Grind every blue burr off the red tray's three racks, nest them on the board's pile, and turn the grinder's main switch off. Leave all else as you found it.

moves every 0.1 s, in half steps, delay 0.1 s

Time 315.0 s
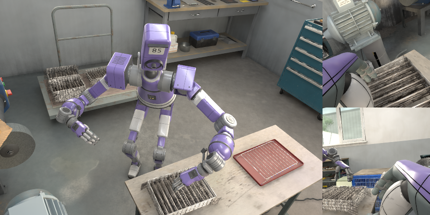C538 R439751493579561492527454415036t515521624i521572626m504572625r488573622e409751586 L555767441491597522591499542086t515504624i521403625m504402625r487402621e611722506

hold
hold
hold
hold
hold
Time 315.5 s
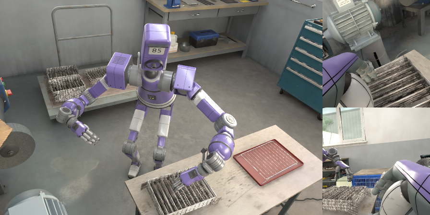C538 R439751493579561492527454415036t515521624i521572626m504572625r488573622e409751586 L555767441491597522591499542086t515504624i521403625m504402625r488402621e611722506

hold
hold
hold
hold
hold
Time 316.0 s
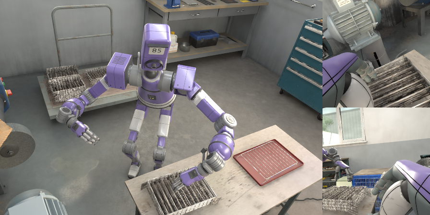C538 R439751493579561492527454415036t515521624i521572626m504572625r488573622e409751586 L555767441491597522591499542086t515504624i521403625m504402625r487402621e611722506

hold
hold
hold
hold
hold
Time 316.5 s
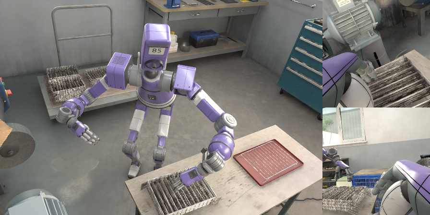C538 R439751493579561492527454415036t515521624i521572626m504572625r488573622e409751586 L555767441491597522591499542086t515504624i521403625m504402625r488402621e611722506

hold
hold
hold
hold
hold
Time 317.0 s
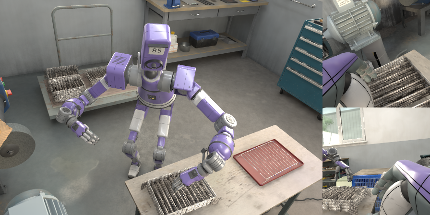C538 R439751493579561492527454415036t515521624i521572626m504572625r488573622e409751586 L555767441491597522591499542086t515504624i521403625m504402625r487402621e611722506

hold
hold
hold
hold
hold
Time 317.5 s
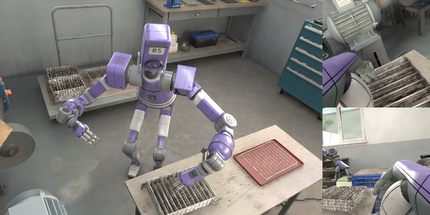C538 R439751493579561492527454415036t515521624i521572626m504572625r488573622e409751586 L555767441491597522591499542086t515504624i521403625m504402625r487402621e611722506

hold
hold
hold
hold
hold
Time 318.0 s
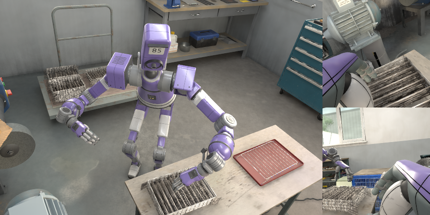C538 R439751493579561492527454415036t515521624i521572626m504572625r488573622e409751586 L555767441491597522591499542086t515504624i521403625m504402625r487402621e611722506

hold
hold
hold
hold
hold
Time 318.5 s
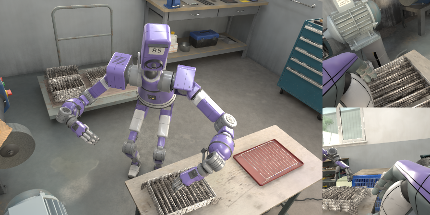C538 R439751493579561492527454415036t515521624i521572626m504572625r488573622e409751586 L555767441491597522591499542086t515504624i521403625m504402625r487402621e611722506

hold
hold
hold
hold
hold
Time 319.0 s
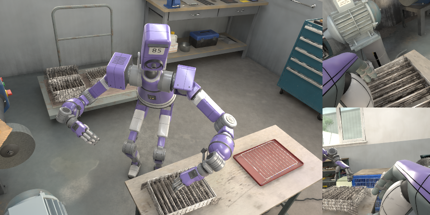C538 R439751493579561492527454415036t515521624i521572626m504572625r488573622e409751586 L555767441491597522591499542086t515504624i521403625m504402625r487402621e611722506

hold
hold
hold
hold
hold
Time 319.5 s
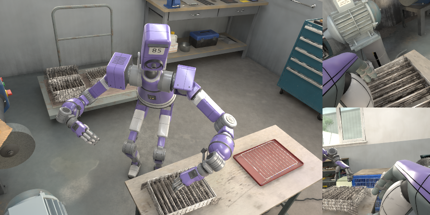C538 R439751493579561492527454415036t515521624i521572626m504572625r488573622e409751586 L555767441491597522591499542086t515504624i521403625m504402625r487402621e611722506

hold
hold
hold
hold
hold
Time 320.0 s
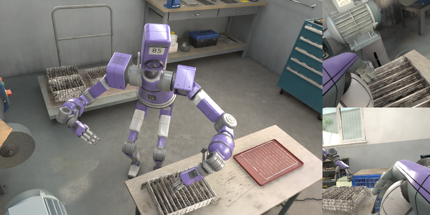C538 R439751493579561492527454415036t515521624i521572626m504572625r488573622e409751586 L555767441491597522591499542086t515504624i521403625m504402625r488402621e611722506

hold
hold
hold
hold
hold
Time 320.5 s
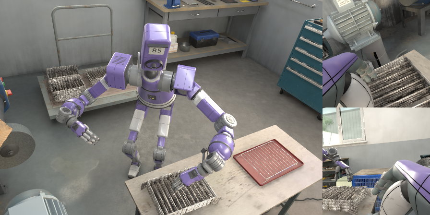C538 R439751493579561492527454415036t515521624i521572626m504572625r488573622e409751586 L555767441491597522591499542086t515504624i521403625m504402625r487402621e611722506

hold
hold
L498500501
L493500498497500503500
L484500494492500508500
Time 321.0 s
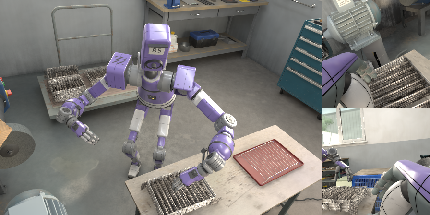C538 R439751493579561492527454415036t515521624i521572626m504572625r488573622e409751586 L555767441491597522591499542086t515504624i521403625m504402625r488402621e611722506

L476498490489498511500
L467496486483498515500
L460492482479496520500
L454490482475494523500e506510513
L451484478472492526500e506510515
